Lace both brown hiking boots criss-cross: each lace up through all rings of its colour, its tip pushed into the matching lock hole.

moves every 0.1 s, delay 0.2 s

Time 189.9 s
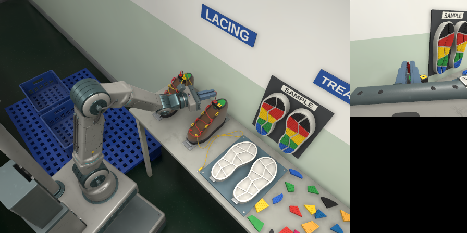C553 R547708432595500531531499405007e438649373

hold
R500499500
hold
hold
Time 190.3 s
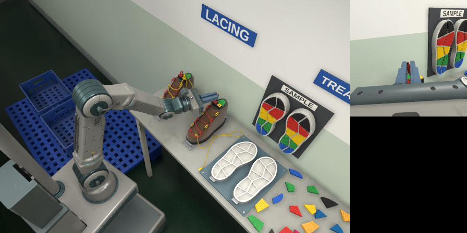C553 R548709431595500532532500405007e439649373

hold
hold
R500501500
R500503500
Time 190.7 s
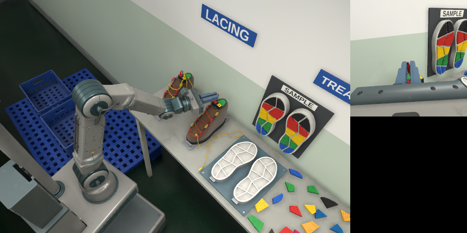C553 R548709431595500532532500405007e439649373

R500505500
R500506500
R500506500
R501506499
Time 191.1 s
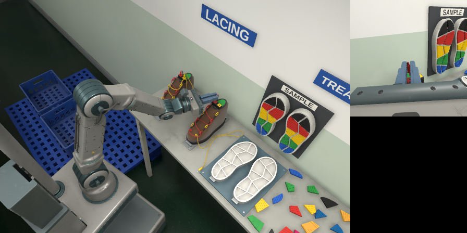C553 R548710431595500532532500405007e440649374

R500506499
R500506500
R500506500
R500508501500500501500
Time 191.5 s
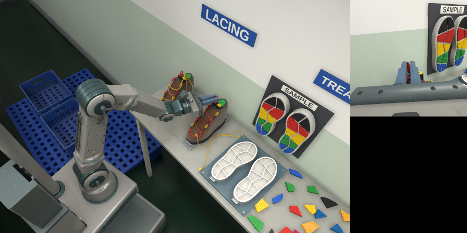C553 R548712430595499532532500405007e441650375

R501511501
R501501500500500501500
R501500500499500502500
hold
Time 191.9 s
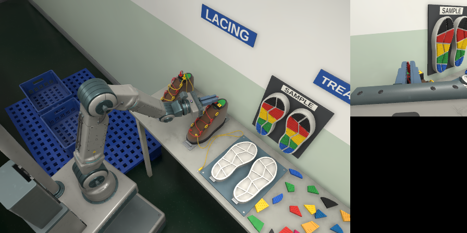C553 R548713431595499532532500405007e442650375

hold
hold
hold
R500501500500500501500
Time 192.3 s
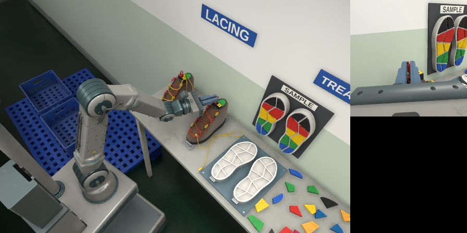C553 R548713430595499532532500405007e441650375

R500503500
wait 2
R500502500
R500504500
R500506500
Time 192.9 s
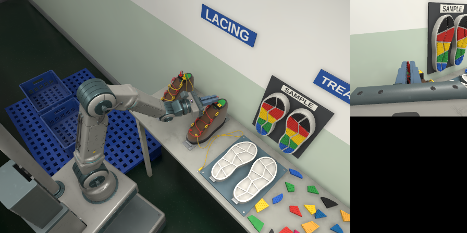C553 R548713430595500532532500405007e441650375

R500509500
R501510500
R501510500
R501511500
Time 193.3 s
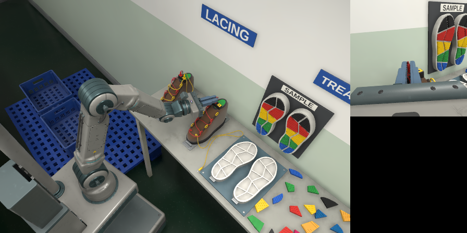C553 R548714431595499532532500405007e443650376

R501511500
R501513500
R501516500
R501516500
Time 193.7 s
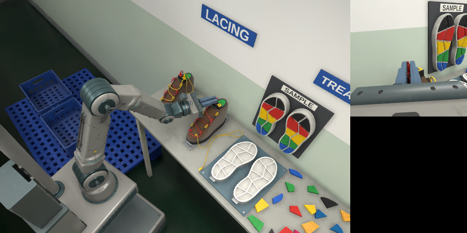C553 R548715431595497532532500405007e444651377

R501517500
R501519500
R501521500
R501523500
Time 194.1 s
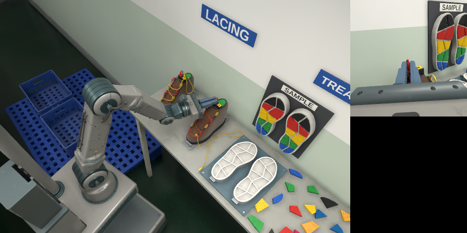C553 R548716431595495532532501405007e446652378

R501523500
R501523500
R502502501500500500500
hold
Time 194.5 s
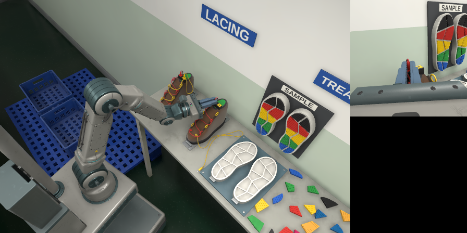C553 R548717430595494532532501405007e446652379

hold
hold
hold
hold
R502503501
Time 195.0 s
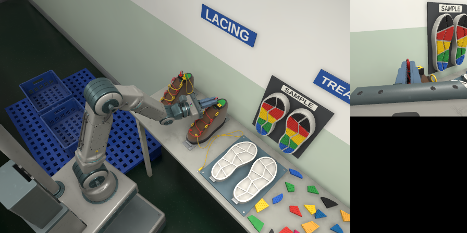C553 R548716430595494532532501405007e446652378

R501500501
R501498501
hold
R500498500
hold
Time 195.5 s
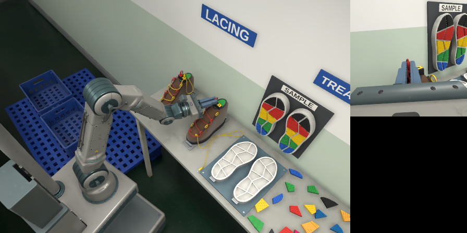C553 R548716431595495532532501405007e445652378

hold
R500498500500500500510
hold
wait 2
R495500498
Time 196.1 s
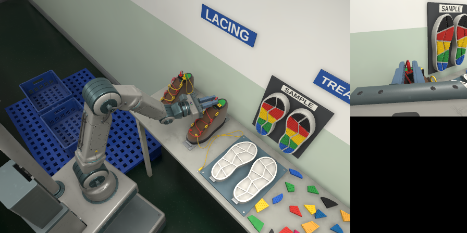C553 R548715431595495532532501405017e445651377

R484497494
R476491492
R475485491
R482486494
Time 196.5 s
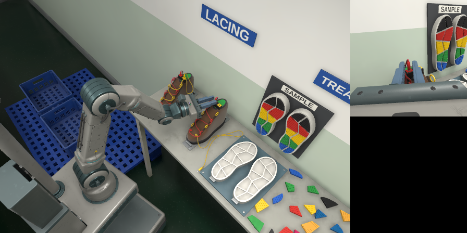C553 R544714429595495532532501405017e440649374

R491493497
hold
hold
hold
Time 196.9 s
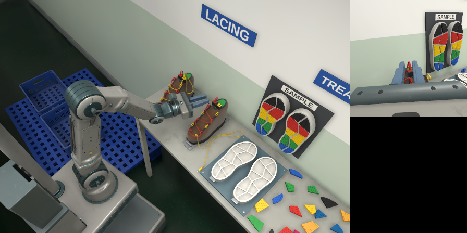C553 R537710427595495532532501405017e434647371

hold
hold
hold
hold
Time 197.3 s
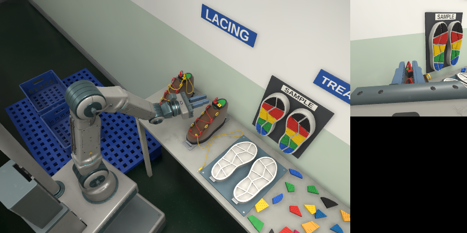C553 R537710427595495532532501405017e434647371

hold
hold
hold
hold
